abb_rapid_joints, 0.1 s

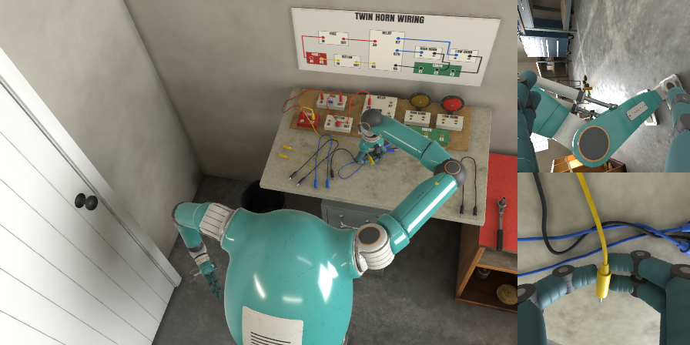R joints 109 64 -67 104 -85 94 -67, 513 -161 875, 0 -1 -100, 67 -75 0, 5, tips 0 -13 129, 12 9 130, -12 10 131. L joints 46 56 -112 53 -20 69 -1, 24 370 455, -68 -63 -38, 24 29 -93, 126, tips 0 75 145, 12 -74 147, -12 -74 147. Torso joints 361. Base. Camera -509 -291 2340, 50 29 -82, 29 -94 -16
T_ROB_R: MoveAbsJ [109.4,64.0,-67.2,103.5,-84.9,94.4,-67.0], vmax, fine, tool0;
T_ROB_R: g_MoveTo 4.7;
T_ROB_R: Set_thumb [0.0,-12.7,129.0];
T_ROB_R: Set_index [11.5,8.6,130.1];
T_ROB_R: Set_middle [-11.5,9.6,130.7];
T_ROB_L: MoveAbsJ [45.7,56.0,-112.2,53.1,-20.4,69.5,-1.2], vmax, fine, tool0;
T_ROB_L: g_MoveTo 126.1;
T_ROB_L: Set_thumb [0.0,75.1,145.4];
T_ROB_L: Set_index [11.5,-74.1,146.5];
T_ROB_L: Set_middle [-11.5,-74.1,146.5];
Set_torso [361.5];
Set_base [0.0,0.0,0.0];

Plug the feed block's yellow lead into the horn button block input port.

T_ROB_R: MoveAbsJ [107.8,68.1,-66.8,106.9,-84.5,93.6,-67.9], vmax, fine, tool0;
T_ROB_R: g_MoveTo 0.0;
T_ROB_R: Set_thumb [0.0,-9.7,127.9];
T_ROB_R: Set_index [11.5,6.9,129.4];
T_ROB_R: Set_middle [-11.5,7.2,129.6];
